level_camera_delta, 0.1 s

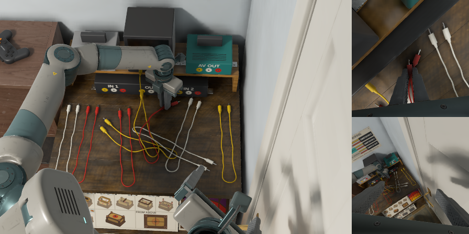R 81 850 389, 22 69 69, 73 36 -58, 128. L -59 1506 1068, 0 100 0, 81 0 -59, 11. Base. Camera 1527, -1 83 56, 100 1 0

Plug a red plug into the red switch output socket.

R500500500 L500484500500500500489 B500500500
